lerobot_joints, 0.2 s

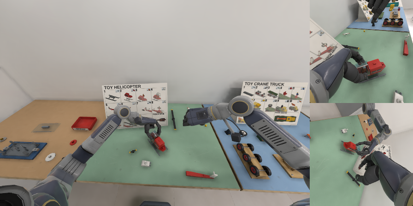R joints 63 73 -73 106 98 -70 -68, 465 -158 172, 45 6 -89, -14 99 0, 16, tips 15 25 124, 15 69 126, 7 43 74, -10 40 66, -21 39 60. L joints 36 47 -63 89 76 -75 -5, 459 19 73, -35 -31 -88, -65 76 -2, 33, tips 14 -21 124, 24 -69 125, 7 -69 126, -10 -43 56, -22 -41 51. Torso joints 530. Base. Camera 119 3 602, 77 4 -64, 5 -100 0
{"right_j1.pos": 62.9, "right_j2.pos": 73.1, "right_j3.pos": -73.5, "right_j4.pos": 106.4, "right_j5.pos": 98.3, "right_j6.pos": -70.3, "right_j7.pos": -68.4, "right_grip.pos": 17, "right_thumb_x.pos": 14.9, "right_thumb_y.pos": 24.7, "right_thumb_z.pos": 124.5, "right_index_x.pos": 15.2, "right_index_y.pos": 68.9, "right_index_z.pos": 125.6, "right_middle_x.pos": 6.7, "right_middle_y.pos": 43.5, "right_middle_z.pos": 73.5, "right_ring_x.pos": -9.8, "right_ring_y.pos": 40.4, "right_ring_z.pos": 65.8, "right_little_x.pos": -21.4, "right_little_y.pos": 38.7, "right_little_z.pos": 59.7, "left_j1.pos": 36.0, "left_j2.pos": 47.0, "left_j3.pos": -63.4, "left_j4.pos": 89.1, "left_j5.pos": 76.0, "left_j6.pos": -75.5, "left_j7.pos": -4.7, "left_grip.pos": 35, "left_thumb_x.pos": 14.2, "left_thumb_y.pos": -20.7, "left_thumb_z.pos": 124.5, "left_index_x.pos": 24.0, "left_index_y.pos": -68.5, "left_index_z.pos": 125.2, "left_middle_x.pos": 7.1, "left_middle_y.pos": -69.1, "left_middle_z.pos": 125.6, "left_ring_x.pos": -10.4, "left_ring_y.pos": -42.7, "left_ring_z.pos": 56.1, "left_little_x.pos": -22.0, "left_little_y.pos": -41.5, "left_little_z.pos": 51.0, "t1.pos": 530.4, "forward.pos": 0.0, "left.pos": 0.0, "turn_left.pos": 0.0}

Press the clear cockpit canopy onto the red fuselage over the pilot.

{"right_j1.pos": 62.9, "right_j2.pos": 73.1, "right_j3.pos": -73.5, "right_j4.pos": 106.5, "right_j5.pos": 98.2, "right_j6.pos": -70.3, "right_j7.pos": -68.4, "right_grip.pos": 18, "right_thumb_x.pos": 15.0, "right_thumb_y.pos": 24.3, "right_thumb_z.pos": 124.5, "right_index_x.pos": 15.3, "right_index_y.pos": 69.0, "right_index_z.pos": 125.6, "right_middle_x.pos": 6.6, "right_middle_y.pos": 43.7, "right_middle_z.pos": 73.3, "right_ring_x.pos": -9.8, "right_ring_y.pos": 40.5, "right_ring_z.pos": 65.3, "right_little_x.pos": -21.2, "right_little_y.pos": 38.6, "right_little_z.pos": 59.8, "left_j1.pos": 36.0, "left_j2.pos": 46.5, "left_j3.pos": -63.7, "left_j4.pos": 88.8, "left_j5.pos": 75.7, "left_j6.pos": -75.1, "left_j7.pos": -5.2, "left_grip.pos": 19, "left_thumb_x.pos": 15.3, "left_thumb_y.pos": -43.6, "left_thumb_z.pos": 118.6, "left_index_x.pos": 22.7, "left_index_y.pos": -58.9, "left_index_z.pos": 122.7, "left_middle_x.pos": 5.9, "left_middle_y.pos": -56.5, "left_middle_z.pos": 121.2, "left_ring_x.pos": -10.6, "left_ring_y.pos": -43.0, "left_ring_z.pos": 56.0, "left_little_x.pos": -21.3, "left_little_y.pos": -40.7, "left_little_z.pos": 51.9, "t1.pos": 530.4, "forward.pos": 0.0, "left.pos": 0.0, "turn_left.pos": 0.0}
